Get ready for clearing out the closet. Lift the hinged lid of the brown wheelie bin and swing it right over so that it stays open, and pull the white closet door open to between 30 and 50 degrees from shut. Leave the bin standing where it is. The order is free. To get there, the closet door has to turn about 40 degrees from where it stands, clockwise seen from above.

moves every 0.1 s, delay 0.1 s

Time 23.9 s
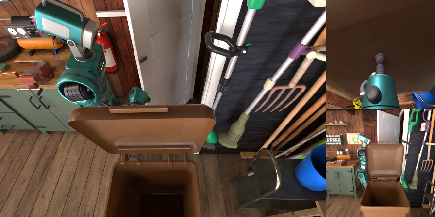C554 R454680352499514401501599514000e407725409

R501507538482500501500e479507482
R501509536483500502500e484505485
R501510531484500502500
R501510526487500501530
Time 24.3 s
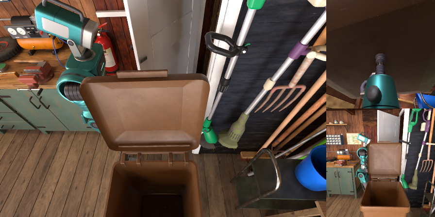C554 R454683369500486401501599486000e397728400

R500508518491500501500
R500506511494501501500
R500503504497501501500
hold
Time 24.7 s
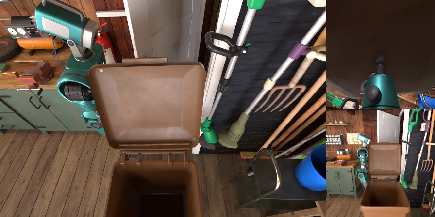C554 R454687379499471404501596471040e394729399

R501499498500500500500
hold
hold
hold
R500501502501499500500
